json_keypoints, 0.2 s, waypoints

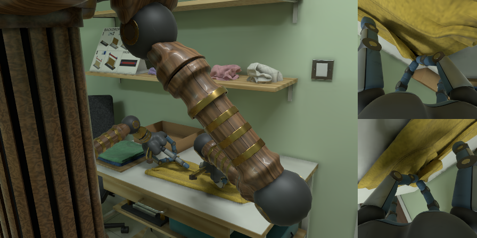R 547 -190 54, 70 9 -71, 70 9 71, 0, tips 0 -10 174, 116 0 177, 0 9 174, -116 0 177. L 601 140 37, 65 -25 -72, -67 25 -70, 0, tips 0 9 174, 128 0 172, 0 -8 173, -124 0 174. Base. Camera -436 -726 617, 75 59 -28, 61 -79 -4
{"right": {"points": [462.9, -200.4, 139.4, 540.0, -190.7, 47.4, 554.0, -188.8, 61.5], "thumb": [0.0, -9.7, 174.0], "index": [115.7, 0.0, 176.8], "middle": [-0.3, 9.1, 173.8], "ring": [-115.8, 0.1, 176.9]}, "left": {"points": [523.1, 170.0, 122.7, 594.7, 142.7, 29.8, 608.1, 137.7, 43.8], "thumb": [0.0, 9.3, 173.7], "index": [127.7, 0.0, 172.0], "middle": [-0.1, -8.4, 173.3], "ring": [-123.8, 0.2, 174.3]}, "base": [0.0, 0.0, 0.000]}

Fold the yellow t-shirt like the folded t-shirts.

{"right": {"points": [452.5, -202.5, 134.8, 530.7, -190.8, 44.0, 544.5, -188.7, 58.4], "thumb": [0.0, 3.6, 164.8], "index": [116.4, 0.0, 176.3], "middle": [-0.1, -13.4, 157.3], "ring": [-116.2, 0.1, 177.3]}, "left": {"points": [520.1, 173.6, 118.9, 592.9, 143.2, 28.0, 605.8, 137.8, 42.3], "thumb": [0.0, -4.1, 164.7], "index": [128.6, 0.0, 171.4], "middle": [0.3, 13.5, 157.1], "ring": [-129.4, 0.2, 170.5]}, "base": [-0.1, 0.0, 0.000]}
